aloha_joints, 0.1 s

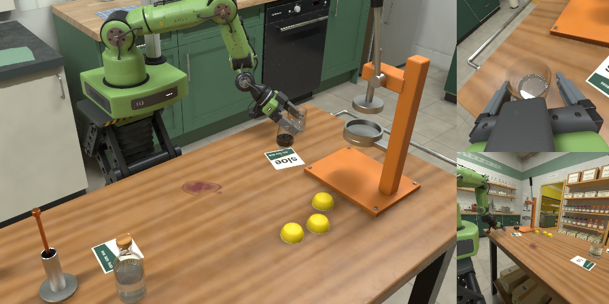R joints -52 70 6 101 25 -43 23, 408 414 891, 66 48 -57, 59 -81 0, 94. Torso joints 313. Camera 1333 -601 1663, -66 52 -55, 62 79 0
[-0.907, 1.226, 0.106, 1.762, 0.440, -0.756, 0.409, 1.00, 0.313]

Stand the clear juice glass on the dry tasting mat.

[-0.908, 1.228, 0.107, 1.759, 0.441, -0.753, 0.409, 0.57, 0.313]
